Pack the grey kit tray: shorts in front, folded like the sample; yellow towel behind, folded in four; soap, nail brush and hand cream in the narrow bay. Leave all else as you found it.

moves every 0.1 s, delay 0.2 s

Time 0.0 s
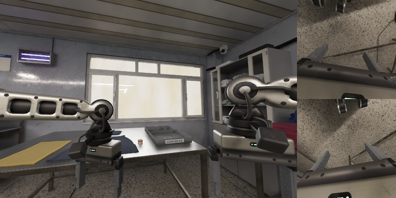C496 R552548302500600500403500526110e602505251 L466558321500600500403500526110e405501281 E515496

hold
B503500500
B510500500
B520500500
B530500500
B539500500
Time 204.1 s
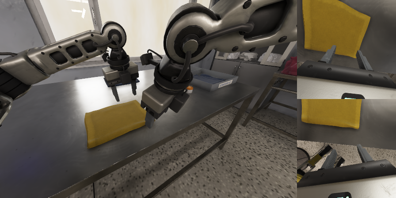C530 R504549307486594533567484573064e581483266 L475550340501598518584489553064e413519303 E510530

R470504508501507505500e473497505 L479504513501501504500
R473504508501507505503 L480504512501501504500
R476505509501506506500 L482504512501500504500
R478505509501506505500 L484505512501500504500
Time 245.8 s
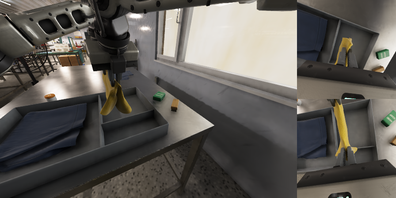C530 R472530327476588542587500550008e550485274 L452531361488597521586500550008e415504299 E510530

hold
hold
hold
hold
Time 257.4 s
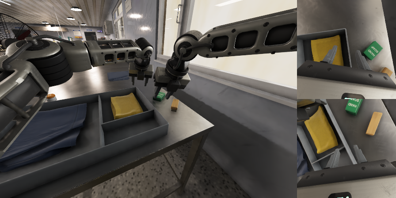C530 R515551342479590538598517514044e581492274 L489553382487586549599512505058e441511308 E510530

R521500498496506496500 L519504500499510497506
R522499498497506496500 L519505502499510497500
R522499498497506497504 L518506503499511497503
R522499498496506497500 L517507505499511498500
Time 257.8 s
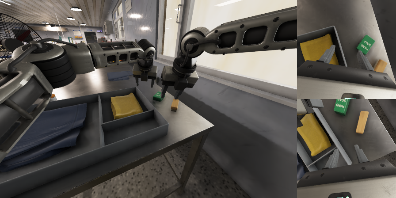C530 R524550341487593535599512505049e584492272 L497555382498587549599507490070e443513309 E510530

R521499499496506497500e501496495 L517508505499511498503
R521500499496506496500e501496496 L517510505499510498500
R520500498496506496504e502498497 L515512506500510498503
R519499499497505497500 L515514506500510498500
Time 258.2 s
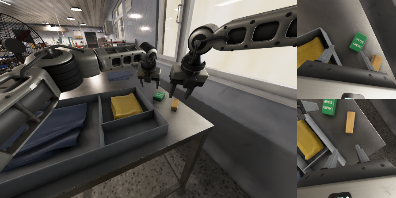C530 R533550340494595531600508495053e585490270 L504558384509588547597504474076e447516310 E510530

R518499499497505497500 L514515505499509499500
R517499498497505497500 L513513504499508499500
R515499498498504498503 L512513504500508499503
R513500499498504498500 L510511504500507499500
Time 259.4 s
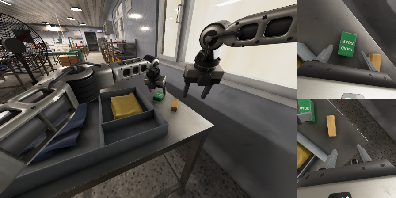C530 R547549339505597524598500482060e588490269 L515569388523588542588500453082e454524312 E510530

L503507504
L503508504
L502509504500500500497
L502510505
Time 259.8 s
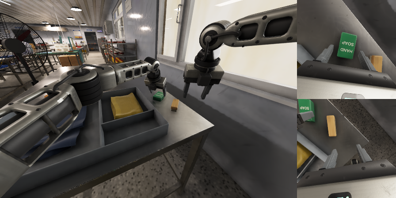C530 R547549339505597524598500482060e587490269 L516571389523588542588500452079e456526311 E510530

L502509505
L503509504
L503508504500500500497
L502507504
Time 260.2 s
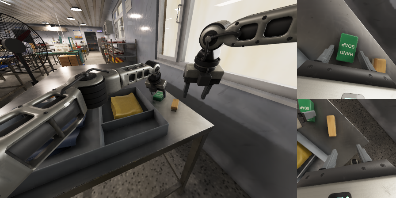C530 R547549339505597524598500482060e587490269 L517576391523588542588500452076e460529311 E510530

L502505503
L501503502
hold
hold
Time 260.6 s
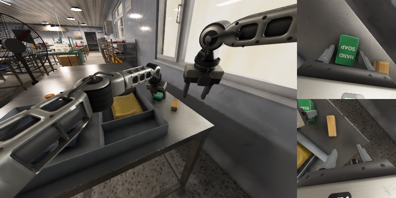C530 R547549339505597524598500482060e587490269 L517578393523588542588500452073e464531310 E510530

hold
L499500500500500500496
hold
L500500500500500500496
hold
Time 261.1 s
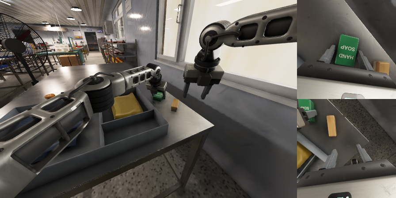C530 R547549339505597524598500482060e587490269 L517578393523588542588500452069e464531310 E510530

L500500500500500500496
hold
L500500500500500500496
hold
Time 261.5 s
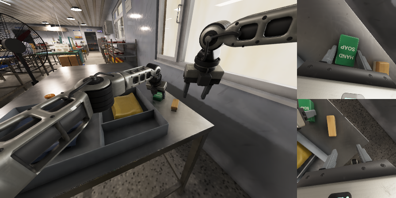C530 R547549339505597524598500482060e587490269 L517578393523588542588500452060e464531310 E510530

L500500500500500500496
hold
hold
hold
L500500500500500500496
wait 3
L500494499
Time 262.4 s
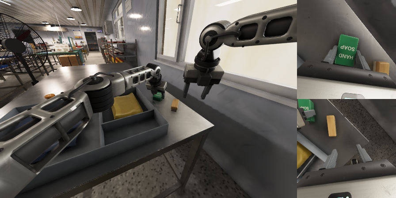C530 R547549339505597524598500482060e587490269 L517578393523588542588500452055e464531310 E510530

L499487498500499500500
R500500500500501500500 L498482497
L498481496
L497481495
L497482494500499500500
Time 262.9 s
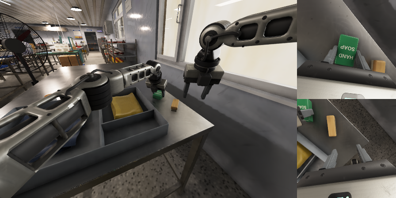C530 R547549339505597524598500482060e587490269 L517574392522588542588500453055e462529311 E510530

L496484492500498500500
L495486491500497500500
L494487488500496500500
L493488485500495500500
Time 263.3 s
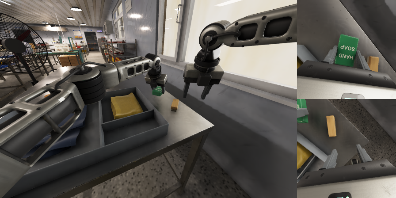C530 R547549339505597524598500482060e587490269 L516566389522588542589500454055e458524311 E510530

L491488482500494500500e478484498
L489489479500494500500e476483497
L488490476499493500500
L487492474499493500500
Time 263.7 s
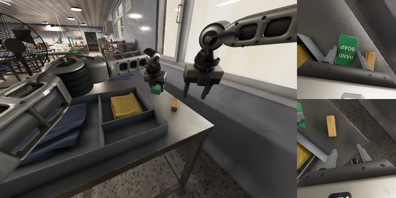C530 R547549339505597524598500482060e587490269 L513561383518588544592500461055e449518311 E510530

L486493473500493500500
L486494472500493500500
R498501503 L486496473500492500500
R498503505500501500500 L486498474499492500500
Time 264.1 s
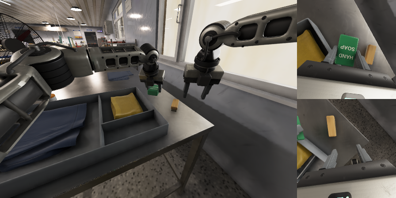C530 R547549339505597524598500482060e587490269 L507558373514588546596500471055e439513309 E510530

R497504507 L486500474499491500500
R497505508500502500500 L485500474500490500500
R496505508 L485499475500490500500
R496505509499502500500 L485500474499490500500
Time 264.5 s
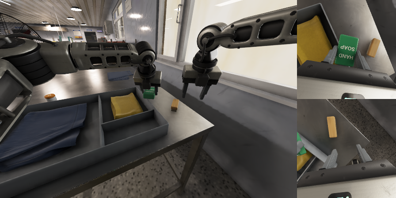C530 R546551341505597523598500481060e586491270 L501557361509588547598500482055e431509306 E510530

R496506510499502500500 L485500474499490500500e489490492
R495507510500502500500 L485500474500491501500
R495507511500502500500 L485499474500491501500
R495506512500503500500 L485500475500490500500
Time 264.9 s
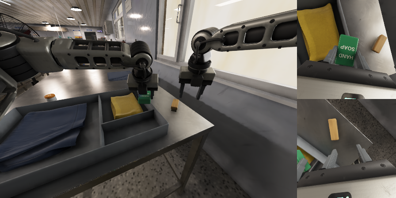C530 R544553345506597522597499478060e582493275 L494557349501588548600499499055e424505302 E510530

R495507512500503501500 L485500476500490500500
R495507511500502501500 L485500476500491500500
R496507511500502500500 L486500476499492500500
R495507512500503500500 L486500477499491500500
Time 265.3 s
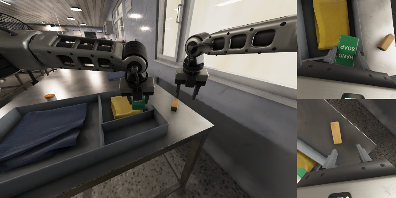C530 R542556350506597522597500474060e578496278 L488557339495588548599500511055e421503300 E510530

R495507512500503500500 L487499479500491500500
R495507511499502500500 L487499479500492500500
R495506511500502500500 L488501480500493500500
R495507511500502500500 L488502482500494500500
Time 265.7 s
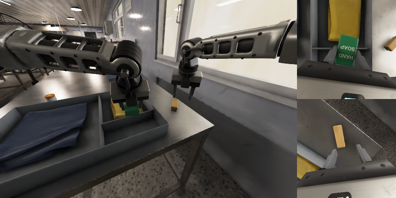C530 R540559355506598521596500471060e574499282 L483557330489588547597500524055e417502298 E510530

R496506510500502500500 L489504483499494501500
R496506509500502500500 L490506484499494500500e497496496
R497505509500502500500 L491507485500495500500
R497505508500502500500 L491507486500495500500
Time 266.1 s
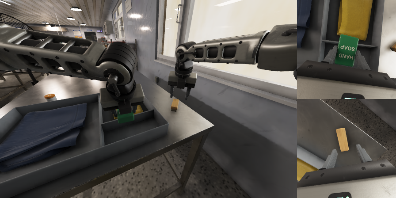C530 R538562359507598520595500468060e569503285 L477557322484588545594500533055e414501296 E510530

R497504507 L491507488500496500500
R498504506500501500500 L493506489500496500500
R499502504 L496504493
hold
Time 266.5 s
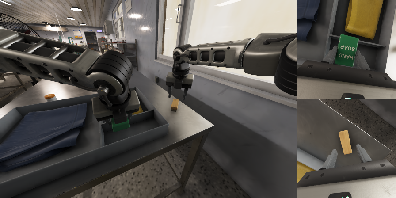C530 R537564363507598520594500465060e564507287 L474561316481588544592499540055e413501295 E510530

hold
hold
L500500500
L500503500
L500505500
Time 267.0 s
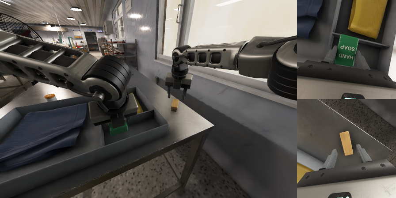C530 R536564364507598520594500465060e563508288 L473562314480588543591500542055e412501295 E510530

L500506500
L500505500
L500505500
L500506499
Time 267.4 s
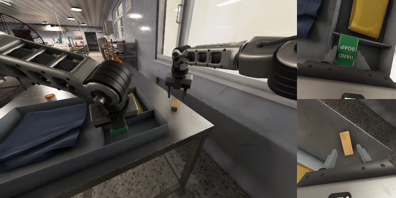C530 R536564364507598520594500465060e563508288 L472564314480588543591500542055e413502296 E510530

L500506499
L500506500
L500505500
L500505500500500501500
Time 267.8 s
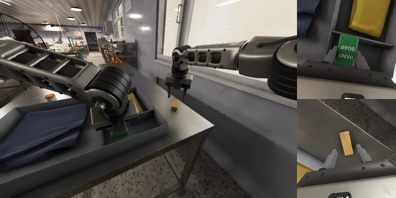C530 R536564364507598520594500465060e563508288 L472566314480588543591500542055e413503296 E510530

L500505500
L500506500
L500506499
L500505499
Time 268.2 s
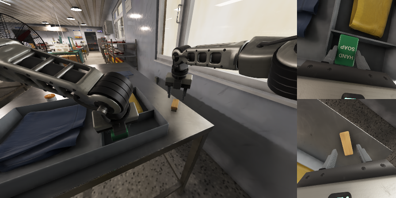C530 R536564364507598520594500465060e563508288 L472569314480588543591500542055e414504298 E510530

L500505500
L500506500
L500506500
L500505500
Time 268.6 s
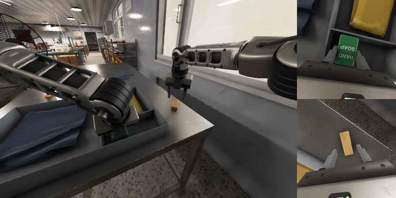C530 R536564364507598520594500465060e563508288 L472572314480588543591500542055e414505298 E510530

L500505499
L500505499
L500505500
L499506500
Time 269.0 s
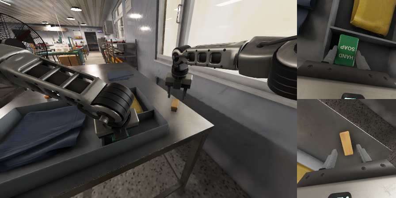C530 R536564364507598520594500465060e563508288 L472574314480588543591500542055e415506299 E510530

L499506500
L500506500
L500505500
L500504500
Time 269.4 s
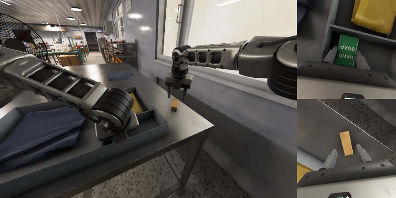C530 R536564364507598520594500465060e563508288 L472577314480588543591500542055e415508300 E510530

hold
L500500500
hold
hold
hold
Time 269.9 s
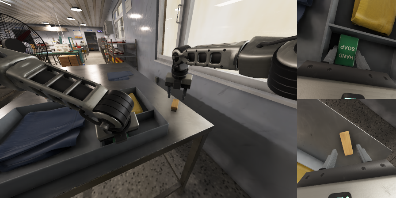C530 R536564364507598520594500465060e563508288 L472577314480588544591500542055e415508300 E510530

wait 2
L500500500499500500510
L500500499499500500508
hold
L500500500
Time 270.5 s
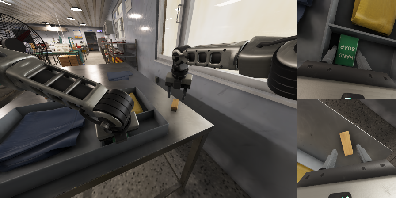C530 R536564364507598520594500465060e563508288 L472577314480588543591501542063e415508300 E510530

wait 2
L500497500
L500490500
L500483500
L500479500
